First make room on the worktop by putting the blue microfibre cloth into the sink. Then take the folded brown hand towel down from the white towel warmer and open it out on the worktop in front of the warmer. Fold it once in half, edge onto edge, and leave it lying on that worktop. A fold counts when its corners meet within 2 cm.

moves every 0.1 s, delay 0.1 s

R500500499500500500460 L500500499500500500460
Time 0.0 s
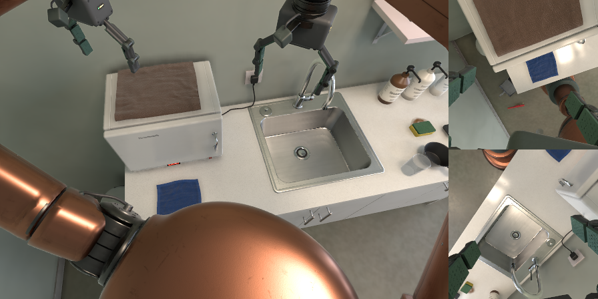C560 R538609359500600500410500543138e593556293 L428608377500600500590500457138e381559303

R499503499500501500460 L499502502501499500460
R496508497500502501460 L497507505502497499460
R490518494499505502460 L492515513505494499460
R484530491499508503460 L488525521508491498460
R477542488498511504460 L482535530511488497460
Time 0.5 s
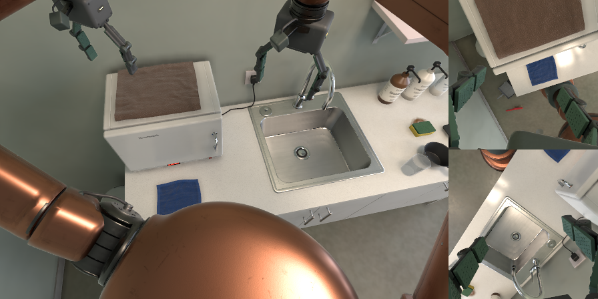C560 R536613358499600500411499546109e594557293 L426612380501600504592501462107e378562303

R471552485498514505460 L478544536514485496460
R468559483497516506460 L475549541516482496460
R466562481497517507460e506522510 L474552543517481496460
R466563480497518507468e503522511 L472552545517480496460
R465563481497518507500e502523511 L471551546518480495466
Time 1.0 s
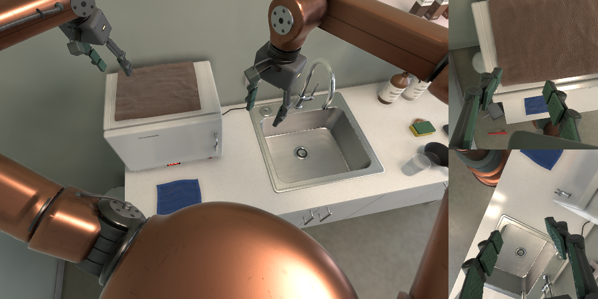C560 R526632353493600498421495561068e596563296 L418628393503598521598501481066e377562299

R465564481497518507500e500524512 L469549548518481495500
R465565481497517507500 L468547550518481495500
R465564481497517507500 L469543549517482496500
R465564480497517507500 L470540548516482496500
R465563481498517507500 L474535542514485497500
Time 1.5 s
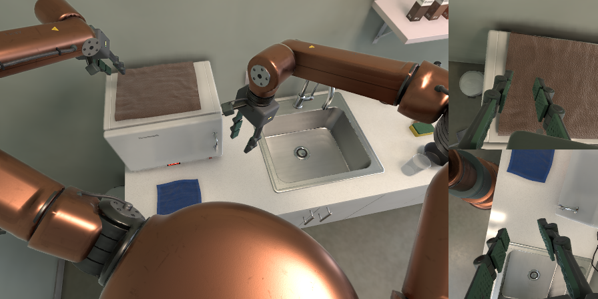C560 R512657346483599497438492578050e595573301 L407646412501591542600496506036e376564301

R465563481498518507500 L479528534512487497500
R465563481498518508500e487529514 L485519523509491498500
R465563481497518508500 L491510514
R465563482497519508500
R463562482497520508500 L499501502502499500500
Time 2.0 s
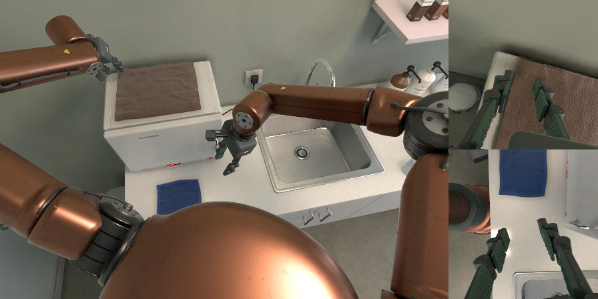C560 R497684339473596499461490592050e590587308 L400656423497585553598492519036e374572307

R461562484497522508500
R458560485497523509500
R456559486497525510500
R456558486497526510500e459525510
R456558487496526510500e449522509 Le501499501
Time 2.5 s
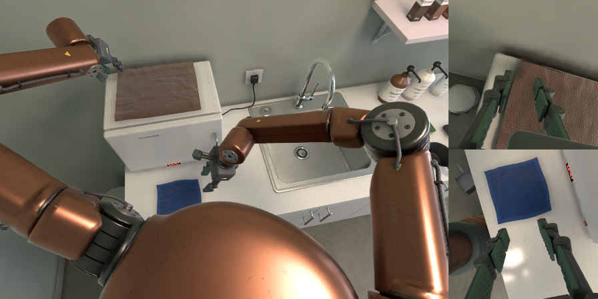C560 R483705334464593504488492599050e581597312 L400656423497584553598491519036e375572307

R456558487496526510500e440518507
R458555489497525510500e433513504
R462551489497523509500e424506499
R469541491498519507500e425499495
R477531494498515505500e429493491
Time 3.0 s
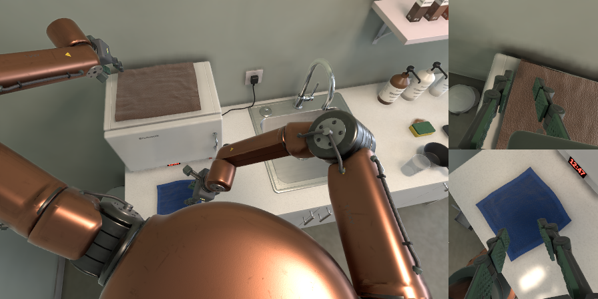C560 R466728328454588513524498597050e554605314 L400656423497584553598492520036e375571307

R486519497
hold
R498504500500502501500
hold
hold
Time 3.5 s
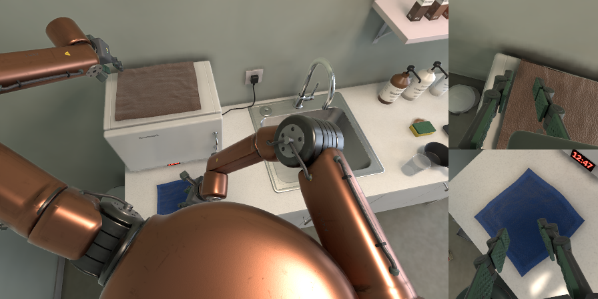C560 R462733328453587516532500595050e542603312 L400656423497584553598491519036e375571307

hold
hold
hold
hold
L502499499
hold
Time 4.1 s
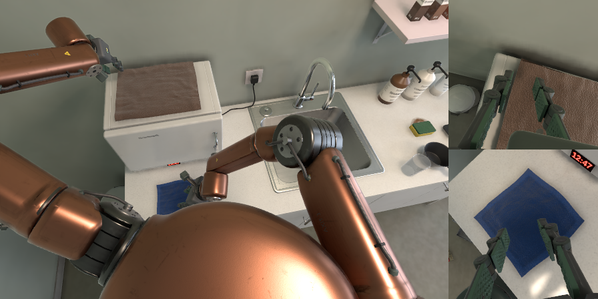C560 R462733328453587516532500595050e541603312 L400656423497584553598491519036e375571307

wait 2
R500504500
R499510501
R499521502
R498531503
R497540504
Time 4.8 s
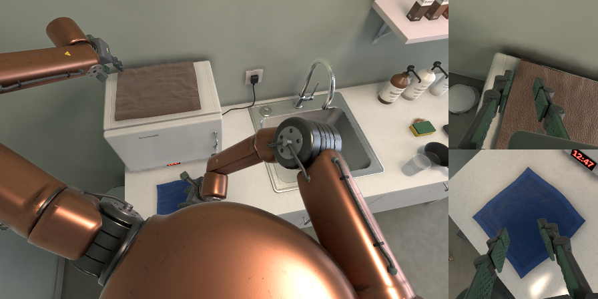C560 R462736328453587516532500595050e542609313 L400656423497584553598491519036e375571307

R497544504e515559498
R498541504e518558496
R499533503e519551495
R500523503e514538495
R500514501e511525496
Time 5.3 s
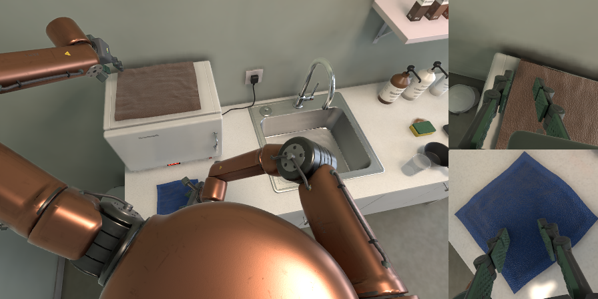C560 R461751330453587516532500595050e549629311 L400655423497584553598491519036e375571307

Re507514497
hold
R501504500
hold
hold
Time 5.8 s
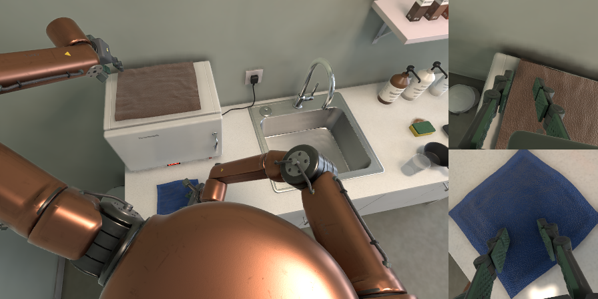C560 R460753330452586516532500595050e551633311 L400656423497584553598491520036e375571307

hold
R501502499500500500490
R501501499500500500490e504504500
R501501499500500500490
R501501499499500500490
